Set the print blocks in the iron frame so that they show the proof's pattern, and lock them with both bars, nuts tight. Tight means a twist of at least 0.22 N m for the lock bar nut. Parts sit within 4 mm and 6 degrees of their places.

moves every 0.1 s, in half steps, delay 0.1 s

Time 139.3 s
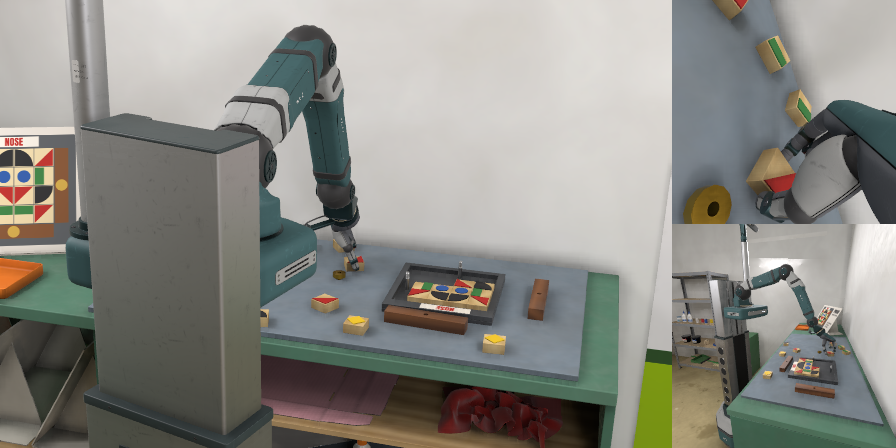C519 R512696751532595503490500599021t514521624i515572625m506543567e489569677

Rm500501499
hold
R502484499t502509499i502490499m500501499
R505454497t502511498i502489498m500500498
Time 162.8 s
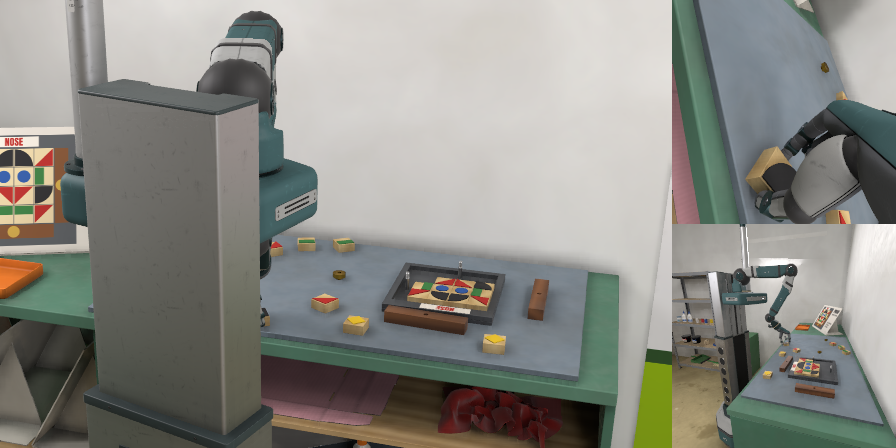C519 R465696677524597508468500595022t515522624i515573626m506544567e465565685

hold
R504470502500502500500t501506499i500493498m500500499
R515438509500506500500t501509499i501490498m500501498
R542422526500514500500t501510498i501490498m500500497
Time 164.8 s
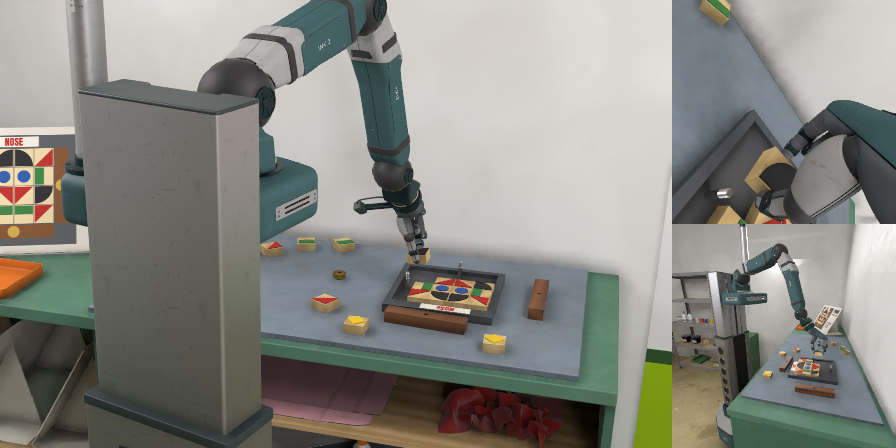C519 R547681724525597493526500597022t516522624i515572625m506545563e510549668

hold
R500500500500500500500
R499500498500500500500
R500500500
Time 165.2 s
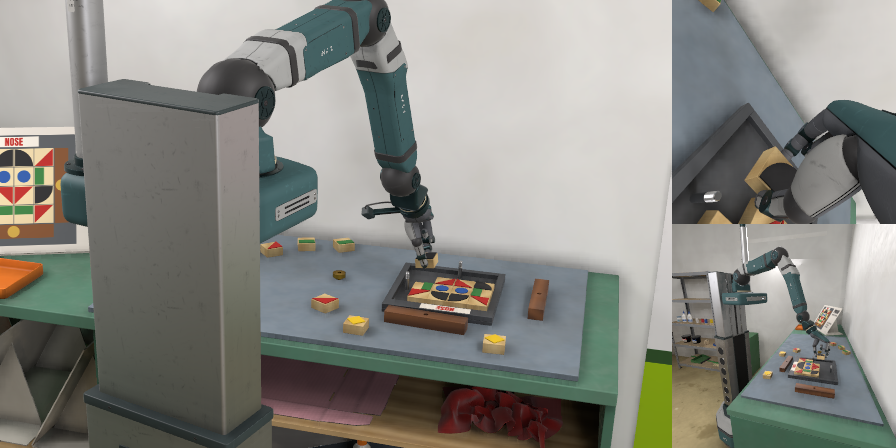C519 R550683726525597493526500596022t516522624i515572625m506545563e511552669

hold
R500504500
R500524500
R499544498
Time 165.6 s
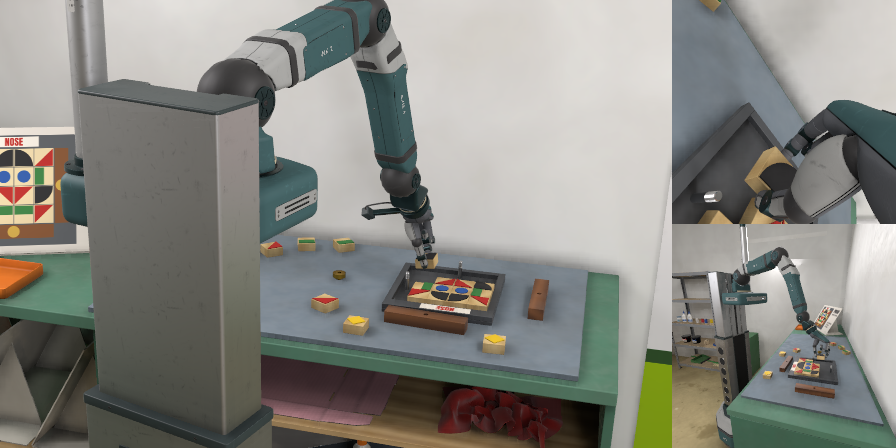C519 R550684726525597493526500596022t516522624i515572625m506545563e511553669

R499550498
R502542499
R508526498
R512510497501500497500t500508499i501492499m500500499
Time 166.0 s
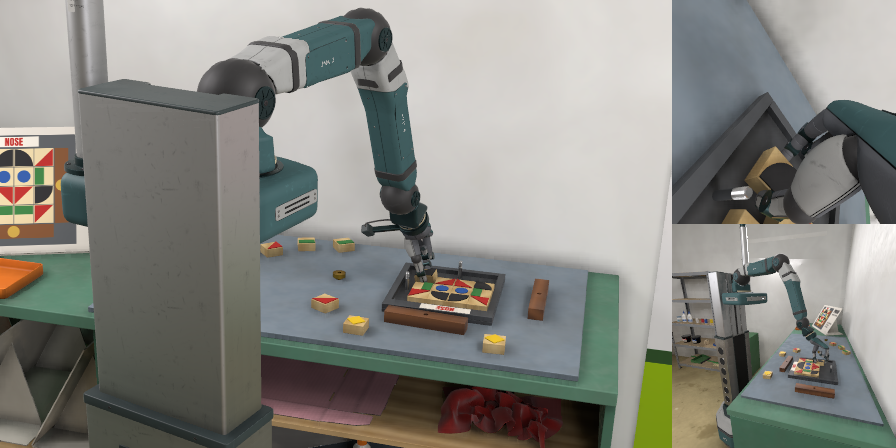C519 R550693725525597493526500596022t516522624i515572625m506545563e512561670

R511500498t500503500i501497500m500500499
Rt500499500i500501500m500500501
Rt500497500i500503500m500500501
Rt500496500i500504500
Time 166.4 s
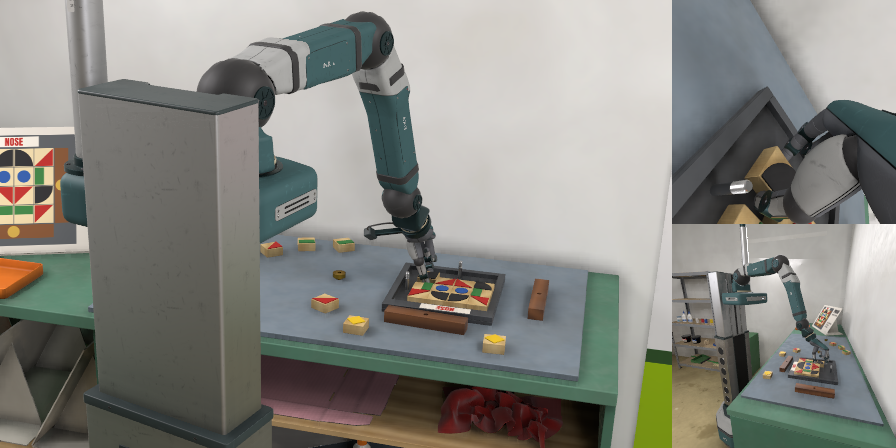C519 R552694725526596493526499596024t516520625i515573625m506545563e513562670

Ri500503500
Rm500499503
Rt499499500m500498506
R500500500497500502500t499499500m500498507
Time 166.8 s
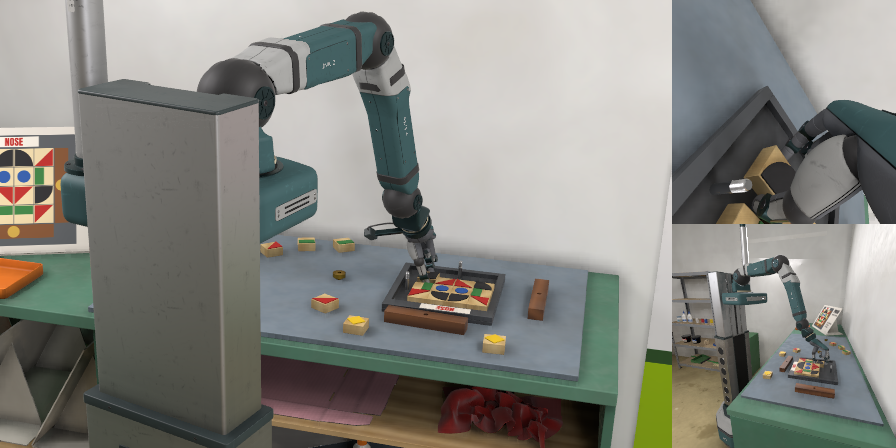C519 R552694725526596493526499596028t516517625i515577625m506545565e513562670

R500496504486502511500m500500506
R501490509473502521500m500500505
R500486512466502528500
R499486510463504527500
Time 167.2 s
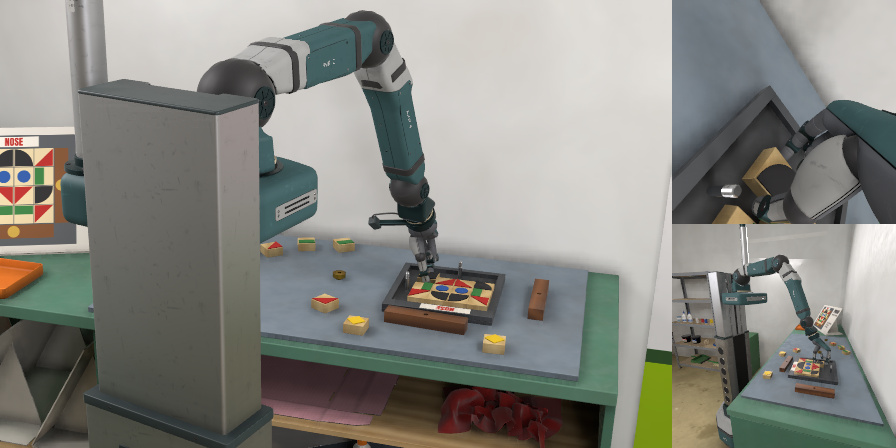C519 R552693726517597481527514595028t515517625i515577625m506543573e513562670

R498490497475502517500
R497496483
R496500474498500501500
R498502473
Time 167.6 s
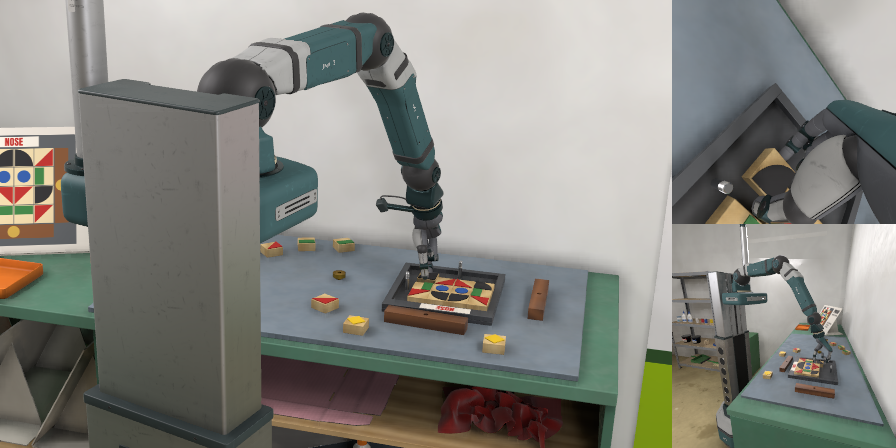C519 R551691724507594467525530592028t515517625i515577625m506543574e513563670

R499502475
R498500478500500500500
R498500485
hold
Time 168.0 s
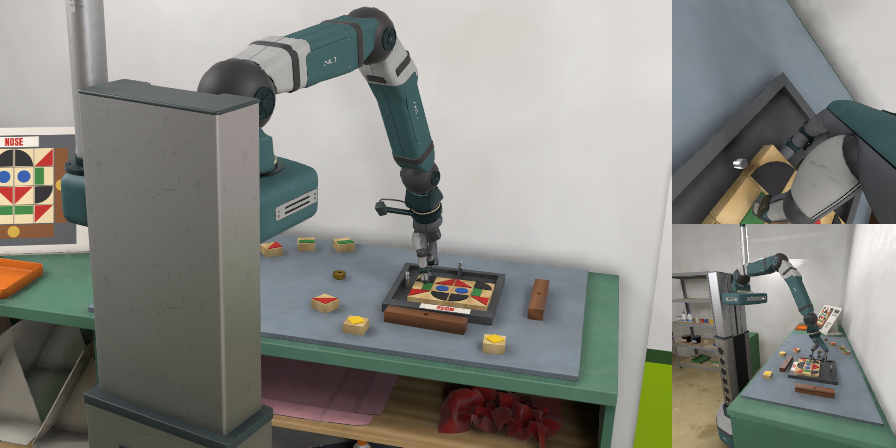C519 R551691719507594467526530592029t515517625i515578625m506543574e514560669

hold
hold
R501500506500498500500
R504492514i500497500
R501464509500502500500
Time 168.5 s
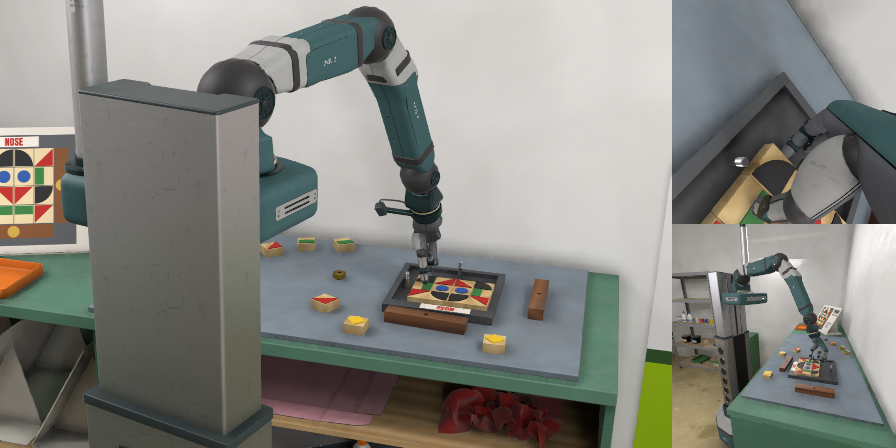C519 R550692719507594467525531592029t515517625i515579625m506543574e514560669

R488434496504508500500t500496500i500503500
R454428467515524502500i500504500
R419440440526542505500i500504500
R398454422534552510500
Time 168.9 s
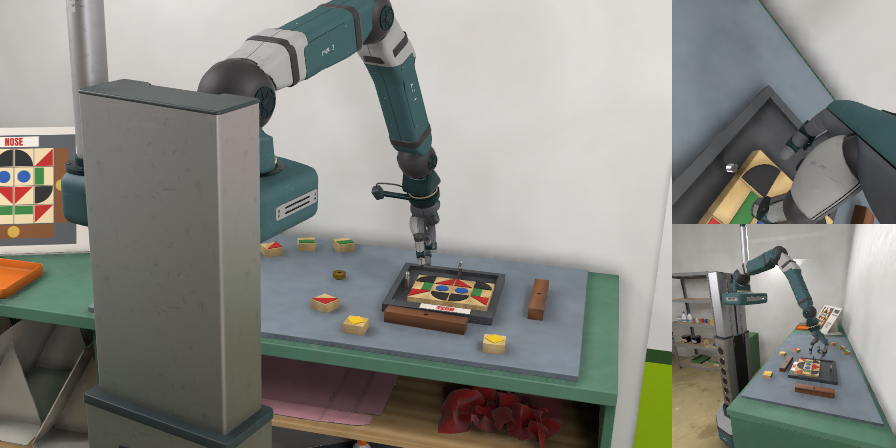C519 R547681718504596471532526591032t515514625i515579625m506543574e512548667

R390464415538552512500
R390468415540550515500
R394470419539546518500
R409476432534538517500
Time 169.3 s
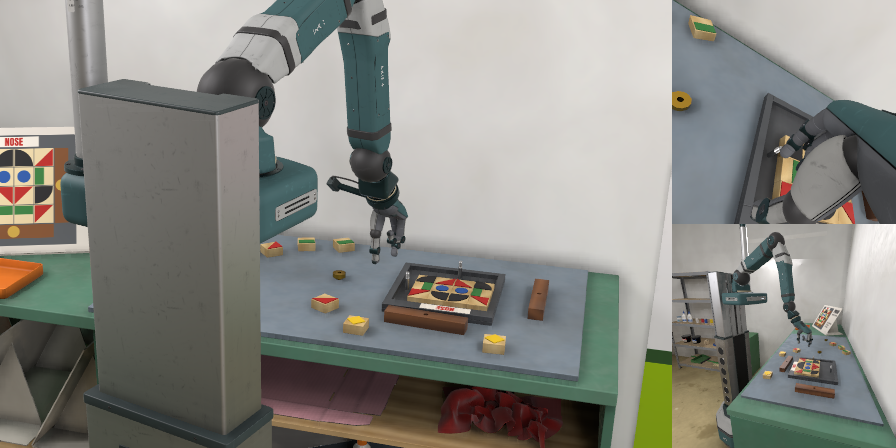C519 R525673702491600499562507579034t515513625i515581625m506543574e505532663

R428482448526526515500
R459492471515514509500
hold
hold
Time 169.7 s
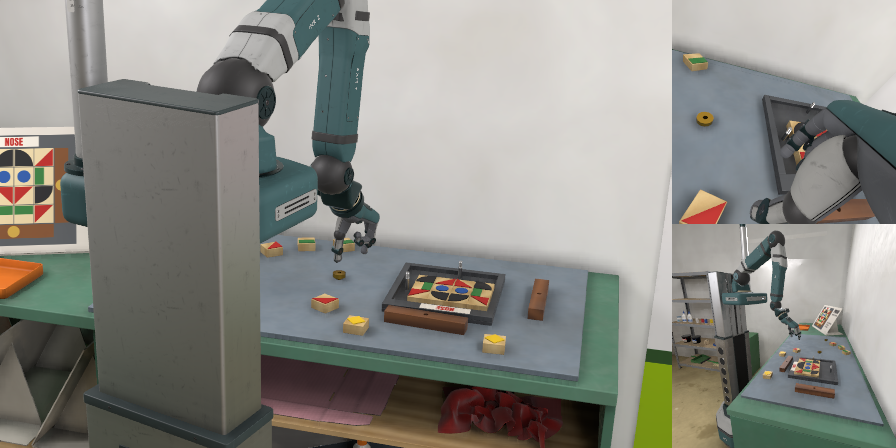C519 R510668692483597520576499565034t515513625i515581625m506543574e502530664

hold
hold
hold
R500504500
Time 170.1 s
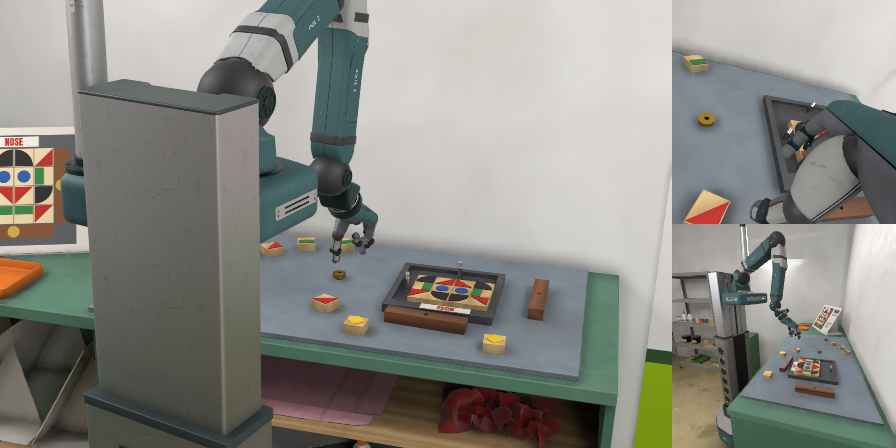C519 R509669692483596521576500565034t515513625i515581625m506543574e502531664

R500518500e500518500
R500534500e500534500
R500546500e501546502
R500548500e502548503
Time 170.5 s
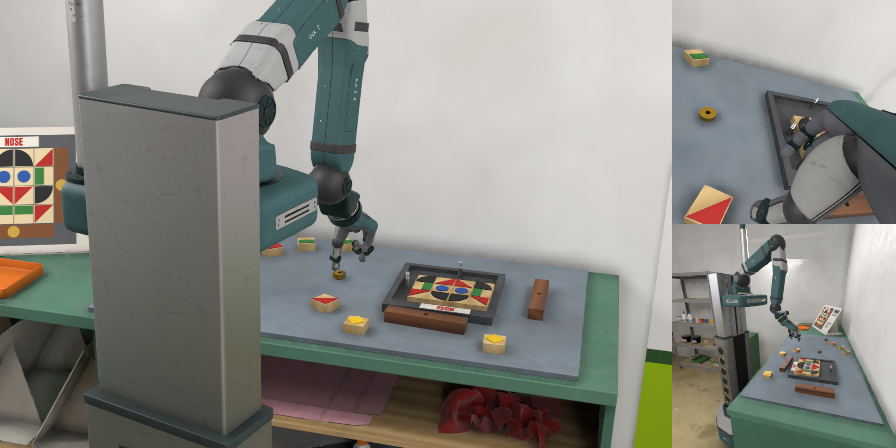C519 R509674692483596520576500565034t515513625i515581625m506543574e502535665

R500542500e500542500
R502526499e497526495
hold
hold
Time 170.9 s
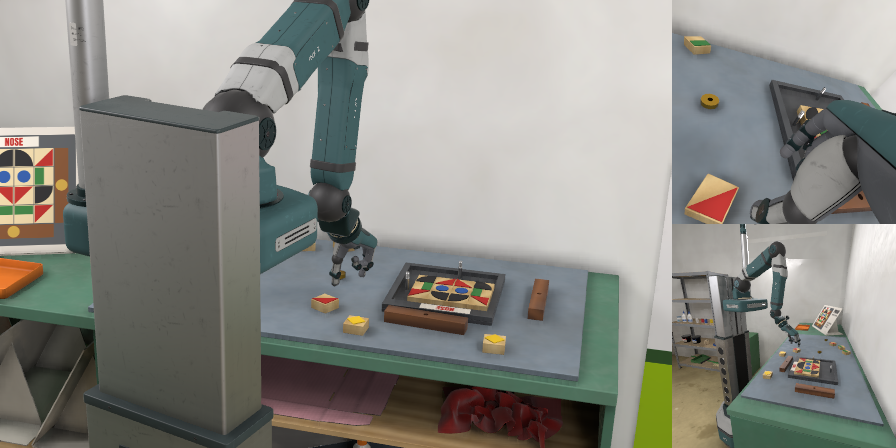C519 R510681692483596520576500565034t515513625i515581625m506543574e502543665

R500500500
hold
hold
R475506508500492500500
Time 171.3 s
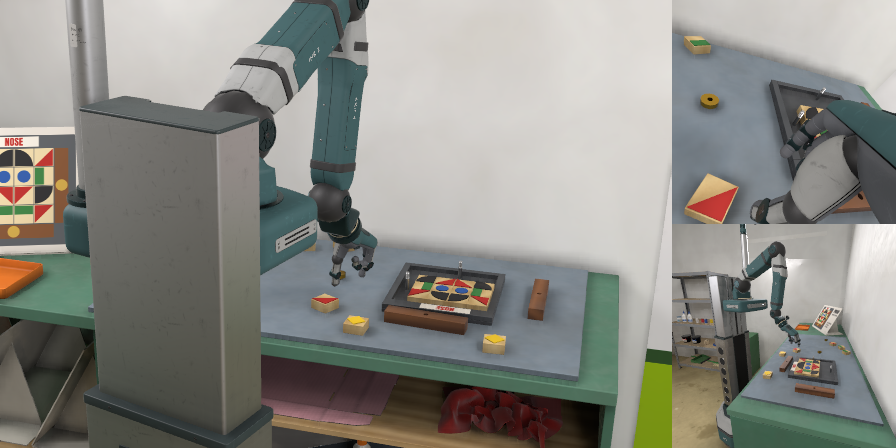C519 R510681692483596520576500565034t515513625i515581625m506543574e502543664

R449516517500486500500
R441538522500484500500
R449558520500486500500
R470564512
